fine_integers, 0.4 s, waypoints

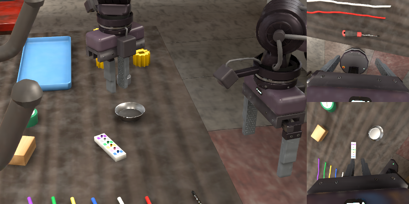R 614 -343 152, 0 0 -100, -91 -41 0, 20. L 443 -31 171, 0 0 -100, 0 -100 0, 110. Camera 816 561 644, -26 -83 -50, -96 29 1
61373,-34350,15187,-26366,17019,-17,1954,44287,-3071,17116,-31394,6,28,11000

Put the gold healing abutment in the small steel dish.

63682,-32785,15129,-25324,18682,-4,1954,44279,-2993,17658,-31406,7,16,11000
